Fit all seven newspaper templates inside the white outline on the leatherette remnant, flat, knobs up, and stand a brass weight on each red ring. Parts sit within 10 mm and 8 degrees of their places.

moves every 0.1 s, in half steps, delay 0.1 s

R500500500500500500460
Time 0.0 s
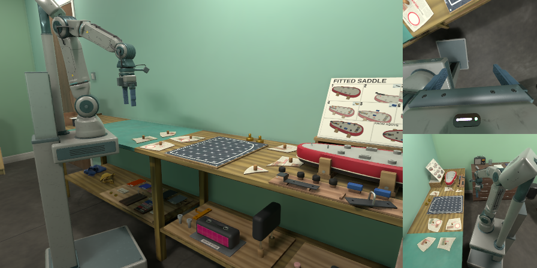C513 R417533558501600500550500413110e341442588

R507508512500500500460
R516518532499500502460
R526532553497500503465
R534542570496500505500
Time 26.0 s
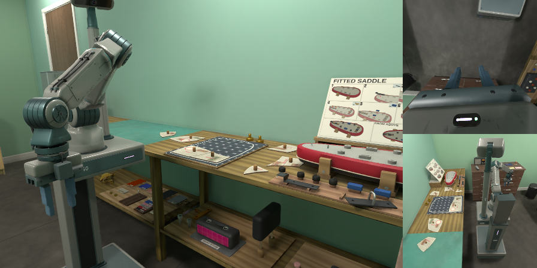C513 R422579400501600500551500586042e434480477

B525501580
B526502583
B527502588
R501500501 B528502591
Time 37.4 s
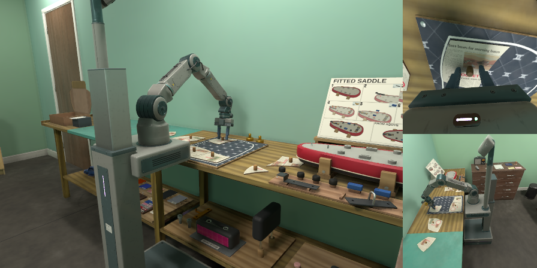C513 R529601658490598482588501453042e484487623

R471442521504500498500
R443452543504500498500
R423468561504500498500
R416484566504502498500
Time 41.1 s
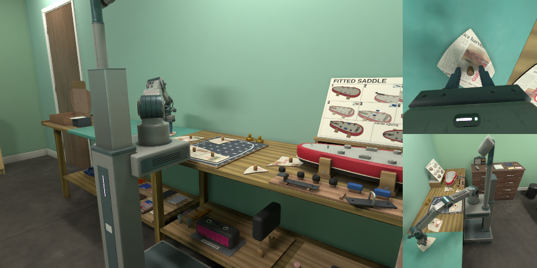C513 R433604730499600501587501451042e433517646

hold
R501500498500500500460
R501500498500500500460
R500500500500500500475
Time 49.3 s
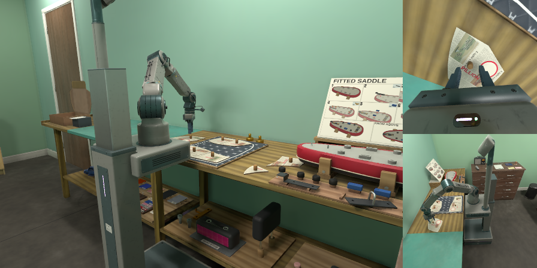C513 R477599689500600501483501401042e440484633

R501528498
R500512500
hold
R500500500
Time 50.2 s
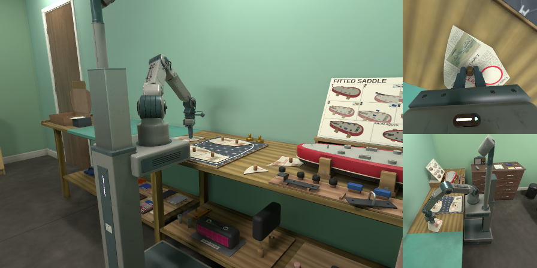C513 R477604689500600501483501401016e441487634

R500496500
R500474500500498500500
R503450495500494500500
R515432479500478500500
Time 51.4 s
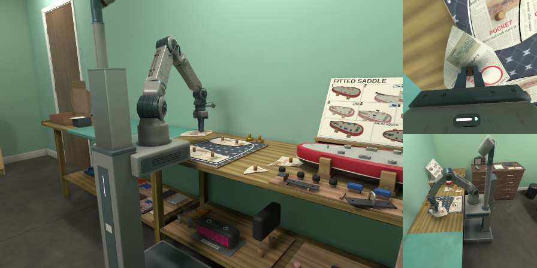C513 R497588660500600501550501413016e455466616

R559500407499446502500
R559500407499446502500
R559498407500446500500
R559498407500446500500
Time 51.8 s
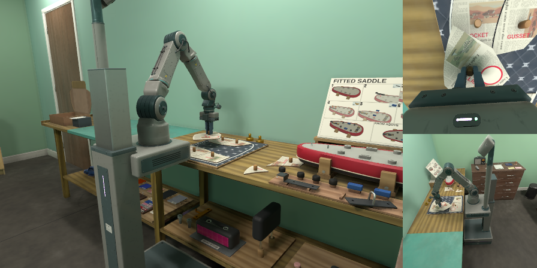C513 R511588638500600502582501443016e470460602

R558500406498446499500
R559502407500446500500
R557506408500446500500
R554516416500450500500
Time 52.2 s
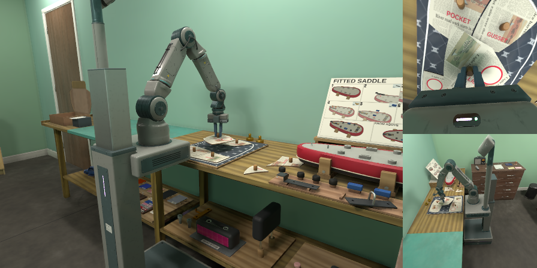C513 R522588621500600501596501474016e478458594

R546530430498454499500
R527542458498470499500
R510546485500486500500
R500530500500494500500
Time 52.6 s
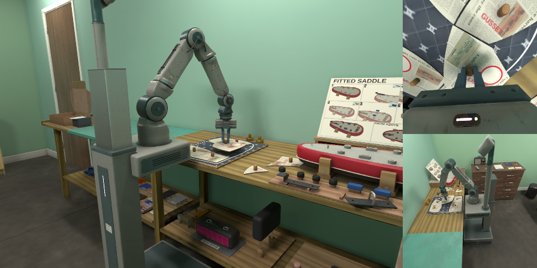C513 R530595609500600501600500500016e489460586

hold
R500500500
hold
hold
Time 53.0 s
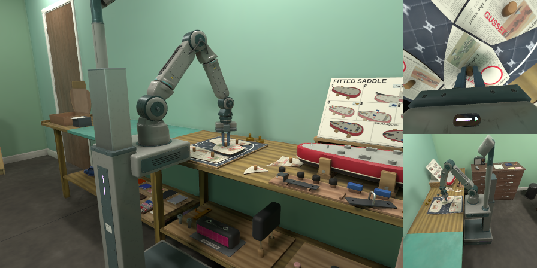C513 R530598610500600501600500502016e492463587

R501504498
R501508498
R501512498500502500500
R500512500
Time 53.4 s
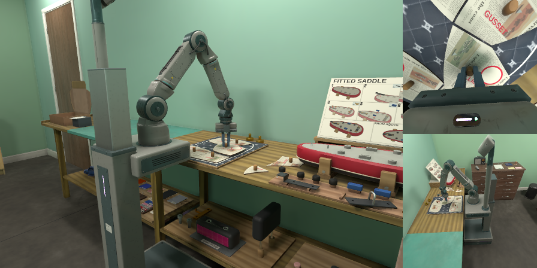C513 R530599609500600501600500502016e493463588

R498510499
R500506500500500500526
hold
R500500500
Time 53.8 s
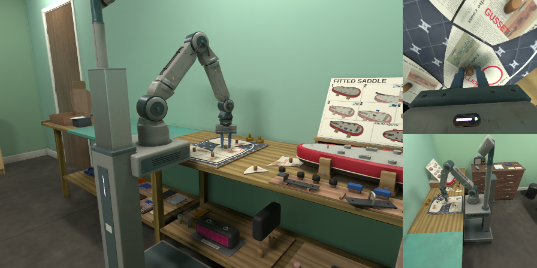C513 R530601609500600501600500501042e494465588

hold
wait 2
R500476500498498499500
R505454496496498499500
R529444479491494499500
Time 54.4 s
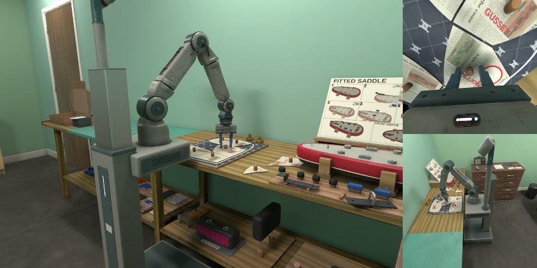C513 R530600609500600501600500502042e493464588

R556450461486492500500
R578464447483490500500e508504498
R586480440483490500500e524518504
R591494436482488497500
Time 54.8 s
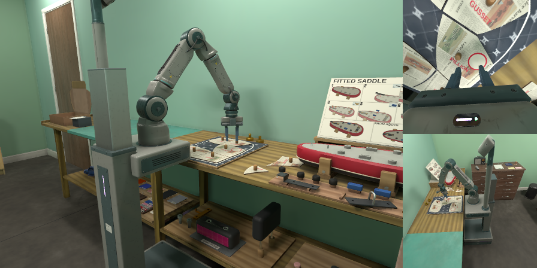C513 R540589603501600492600500507042e490461586

R593498436482488497500
R592498437482488497500
R591498436482490497500
R591500436481490496500
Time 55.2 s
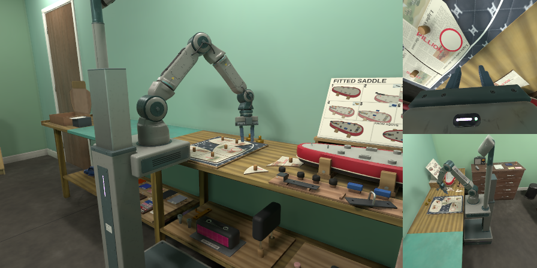C513 R561588588503598479599500516042e501469587

R592498437482488495500
R591498439482488495500
R591498439482488495500
R590498441483490496500
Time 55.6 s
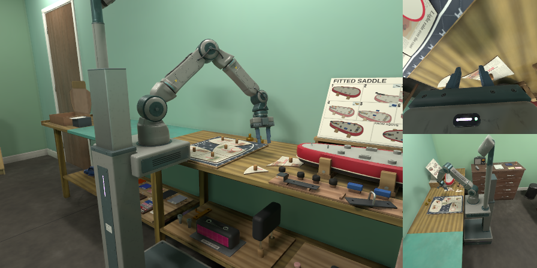C513 R580588575508594467597500524042e510478586

R585498445485490494500
R573498451486490495500
R556498461489492495500
R532500478
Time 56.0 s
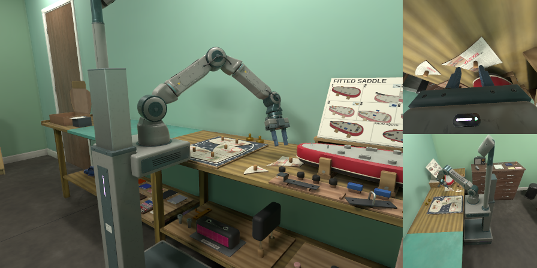C513 R596588565513590458595500530042e516485584

hold
R500500500
hold
R501504498
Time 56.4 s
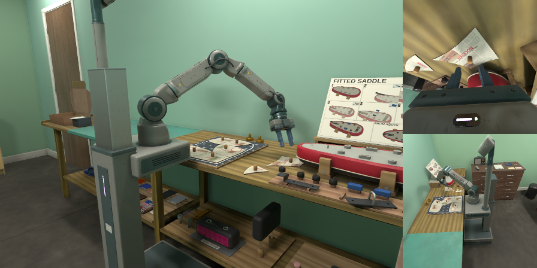C513 R600588562515589457595499532042e518487584

R505526486
R508552474
R512564469
R509558472
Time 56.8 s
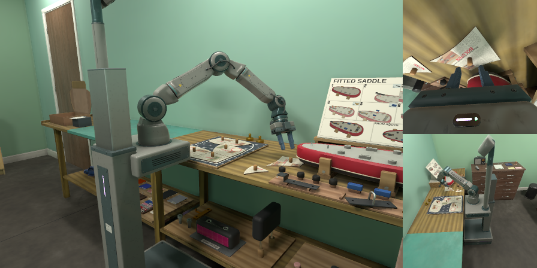C513 R601593560515589457595499532042e520490583

R506542477
R503528485
R502514494
hold
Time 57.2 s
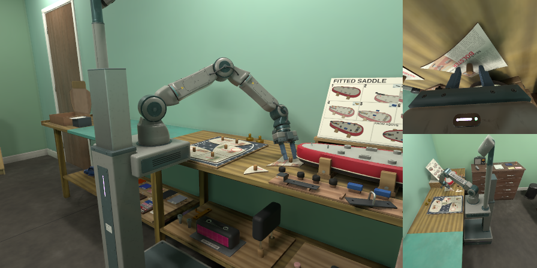C513 R602603555515589457595499532042e524497581

R500500500
hold
R500500500500500500460
R500500500500500500460
R500500500500500500479
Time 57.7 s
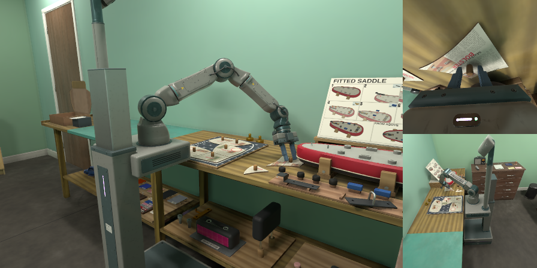C513 R602603555515589457595499532021e524497581

hold
R500498500
R496490502
R490480508
R472476522
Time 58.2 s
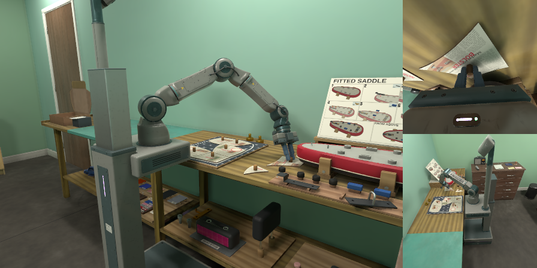C513 R602602555515589457595499532015e523495581

R455476540e467464538
R439470553e456456545
R437462556499498502500
R446456543499490502500
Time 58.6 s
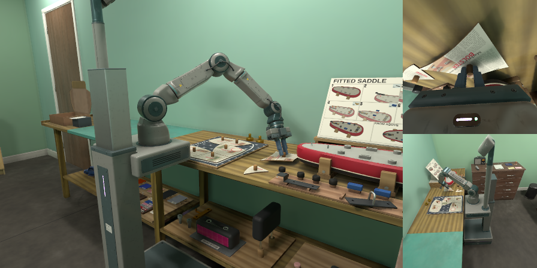C513 R594598562515589457595499532015e517489587

R457456534499482502500
R448464539500472500500
R431476554500464500500
R418486565500460500500
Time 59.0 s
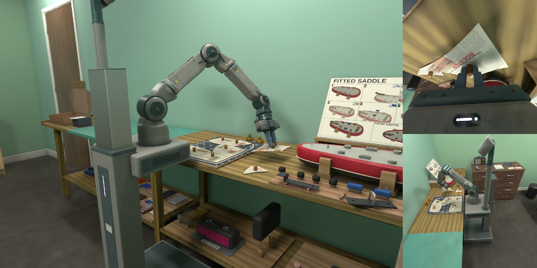C513 R583589571520589458590500543015e507477591

R416494568499460502500
R414498567499460502500
R414500567502460501500
R414500567502460501500
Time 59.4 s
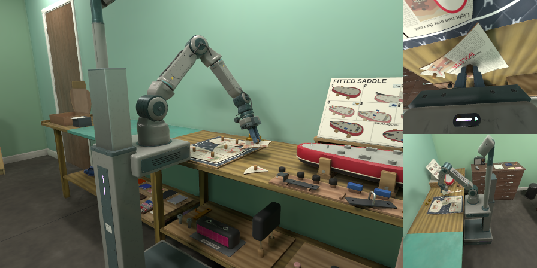C513 R566587584532588466574500567015e492468597

R416500568500460500500
R415500570500460500500
R413500569500460500500
R414500567500460500500
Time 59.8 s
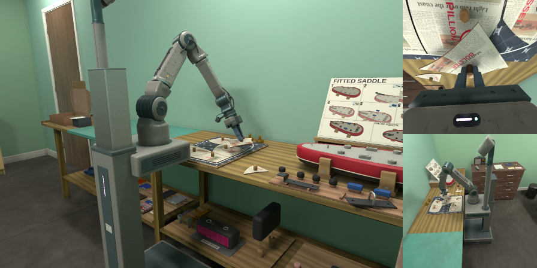C513 R548587598540589477551499586015e477462602

R413500569500460500500
R412500570500460500500
R413500569499460502500
R413502569499460502500
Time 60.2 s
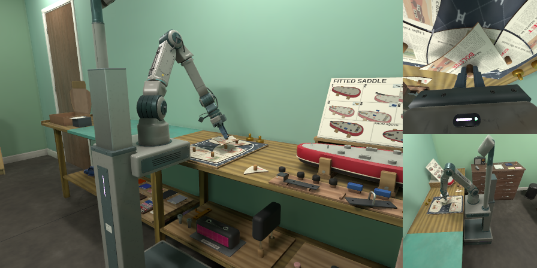C513 R527587614546589491521499598015e455459608

R413506569500460500500
R418516565502462501500
R428528557500466500500
R457542534500476500500e426556558
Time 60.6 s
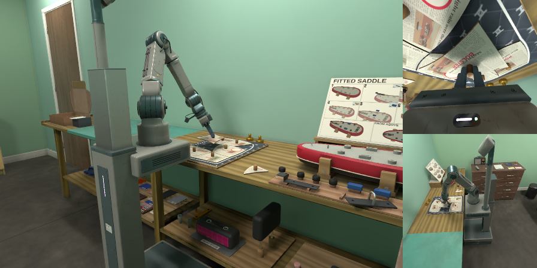C513 R511589626546589502496499600015e442461611

R483548515500486500500e447564563
R499532502e476544542
Re493518514
R499500497
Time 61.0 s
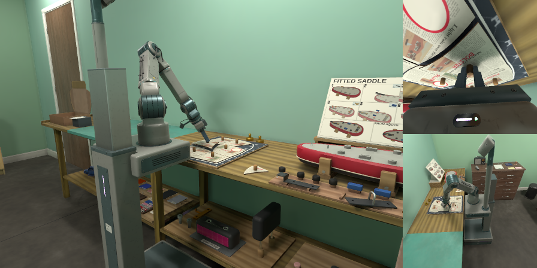C513 R505597631545589508484500599015e430472623

hold
hold
R501504498
R501508498
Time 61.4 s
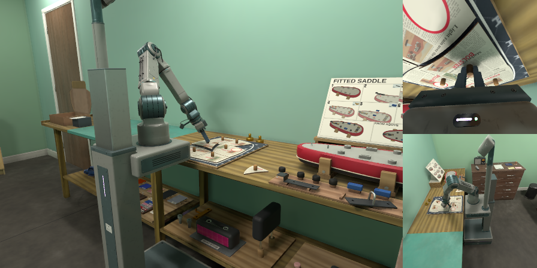C513 R505597631545589508484500599015e430472622

R501512498
R500512500
R500510500
R500506500501500498527
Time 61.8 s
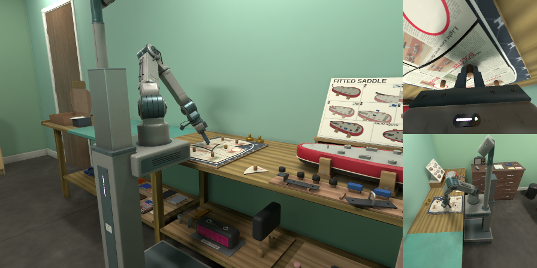C513 R505600631545589508484500599015e429476625

hold
hold
hold
hold
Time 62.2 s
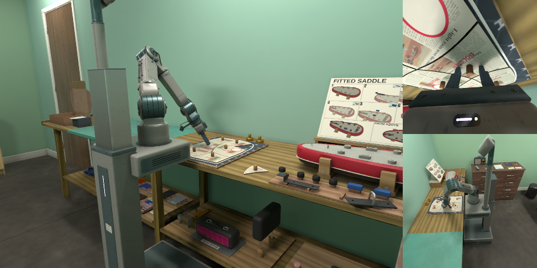C513 R505600631546588508484499599042e427477626

hold
R501474498501502503500
R506450492499506504500
R520442460500512507500
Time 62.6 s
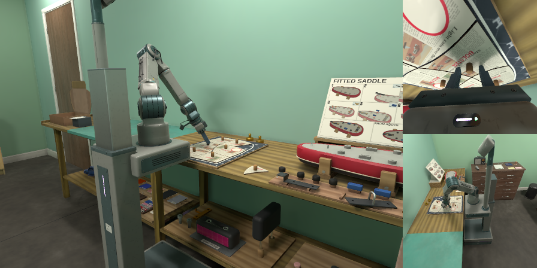C513 R505597631545589508485499599042e429474624

R536456427499518512500
R546474405498524513500
R552486397498524513500
R548496399501524513500
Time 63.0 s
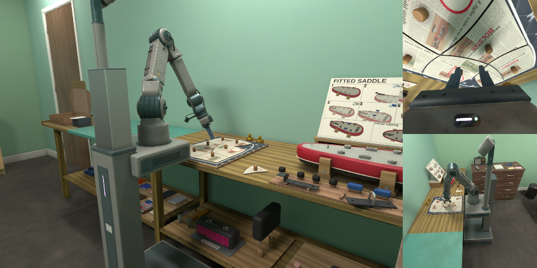C513 R513589615539592501499499600042e449457606

R545500404501522513500e591480425
R545502404501522513500e585486423
R543502406501522513500e579490418
R543500410501522513500e570494417
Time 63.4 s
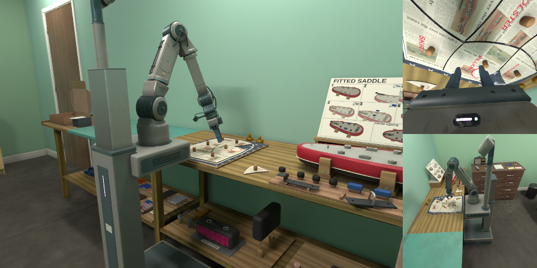C513 R523589596531595496514499599042e469453590

R541500414504520512500e562498414
R541500414504520512500e556500412
R543502410504522512500e550504411
R547500408504522512500e546508410
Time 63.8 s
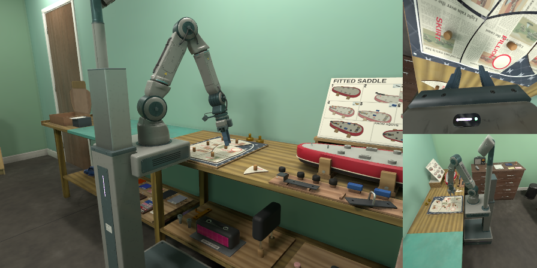C513 R532589578522598494529499596042e482452573

R547500404505522511500e540512408
R548500399505524511500
R550500396506526512500
R552500397506524512500
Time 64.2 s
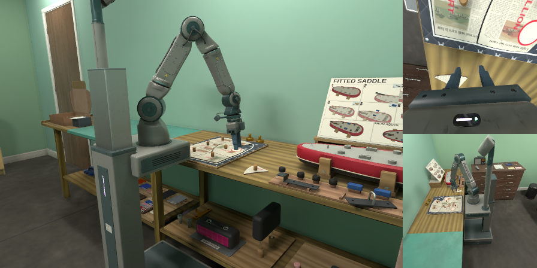C513 R542589559512599495544499590042e490454554

R550500401506524512500
R546500405506524512500
R541500416506520509500
R535500432505516506500
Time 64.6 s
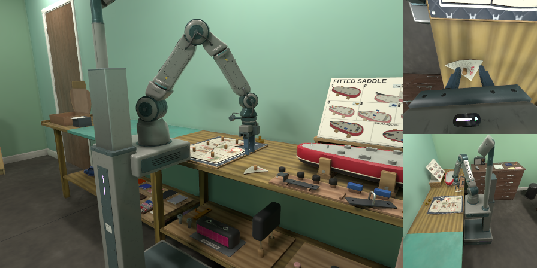C513 R552588538503600499559499581042e496459538

R521500459503510502500
R509500484502504501500
hold
hold
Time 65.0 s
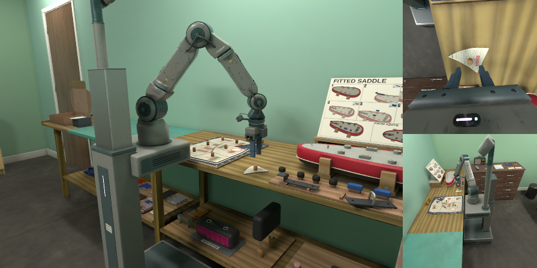C513 R556589531501600501564499577042e499463531

R500526500
R499552502
R501566503
R500560500
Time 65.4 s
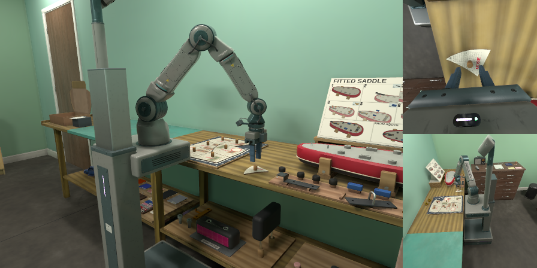C513 R556597531501600501564499577042e504467530

R498544499
R500528500
R500514500
hold
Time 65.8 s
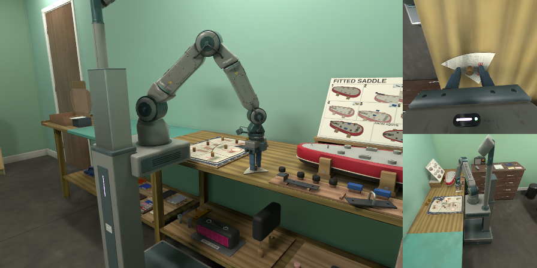C513 R556604531501600501564499577042e508471529

hold
hold
R500500500500500500460
R500500500500500500460
R500500500500500500463
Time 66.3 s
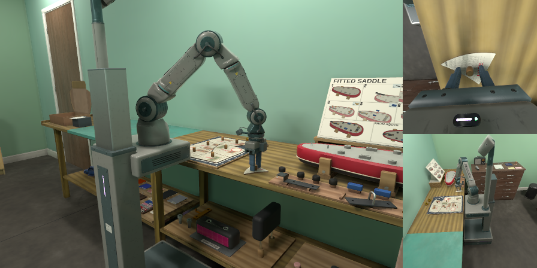C513 R556604531501600501564499577037e508471529

hold
R500486500500502500500
R499460502500506500500
R499440512500524500500
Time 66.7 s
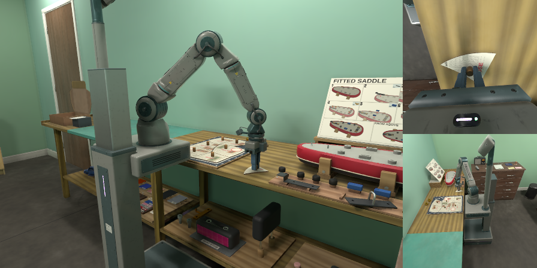C513 R556603531501600501564499577015e507471530

R500432532500552500500
R503444556500572500500
R502462574499580502500
R502480584499582502500
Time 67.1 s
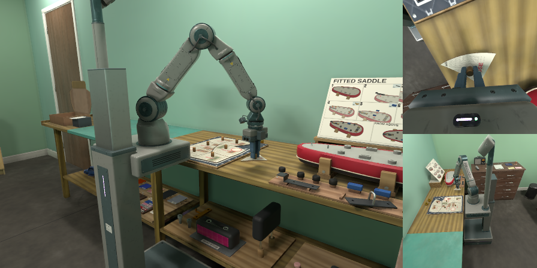C513 R556590539501600501589499546015e501462541

R503490590500582500500
R504496593500582500500
R504498593500582500500
R504500593500582500500
